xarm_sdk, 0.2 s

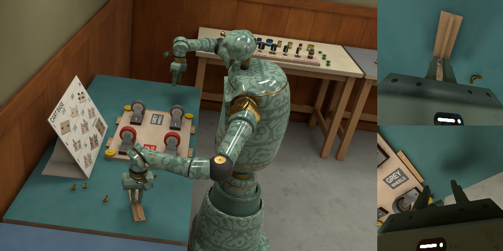R 392 -347 157, 1 0 -100, -30 -96 0, 52. L 458 487 23, 0 -1 -100, 95 31 -1, 14. Base. Camera 306 1670 1073, -1 -86 -50, -99 -6 12
right.set_servo_cartesian([391.5, -346.7, 157.4, -179.8, -0.5, -17.2])
right.set_gripper_position(400)
left.set_servo_cartesian([457.9, 486.7, 23.5, -179.7, 0.2, 108.4])
left.set_gripper_position(110)
base.move(0.0, 0.0, 0.0)

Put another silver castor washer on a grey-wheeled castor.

right.set_servo_cartesian([391.3, -346.7, 157.4, -179.8, -0.5, -17.2])
left.set_servo_cartesian([458.5, 484.3, 41.0, -179.7, 0.2, 108.4])
left.set_gripper_position(0)
